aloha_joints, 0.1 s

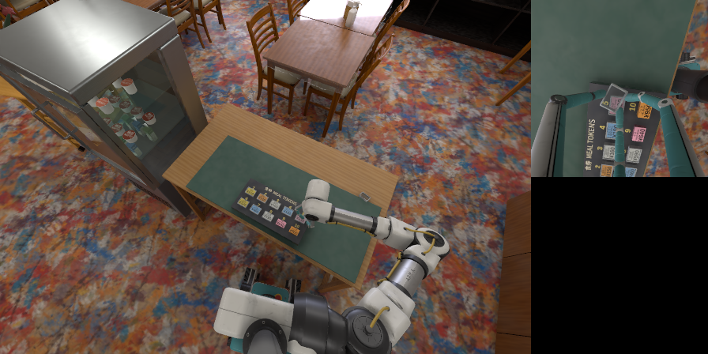R joints 68 42 -88 128 68 -91 -56, 431 -99 88, 0 -2 -100, -78 62 -1, 34, tips 0 -35 200, 15 9 200, -15 9 200. Torso joints 420. Base. Camera 48 6 1127, 47 11 -88, 23 -97 0
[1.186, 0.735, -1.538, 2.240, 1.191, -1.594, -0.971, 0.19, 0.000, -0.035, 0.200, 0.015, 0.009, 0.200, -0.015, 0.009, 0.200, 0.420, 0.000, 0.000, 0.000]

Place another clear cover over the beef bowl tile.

[1.207, 0.581, -1.595, 2.253, 1.177, -1.614, -1.050, 0.11, 0.000, -0.022, 0.197, 0.007, -0.002, 0.197, -0.007, -0.001, 0.197, 0.420, 0.000, 0.000, 0.000]
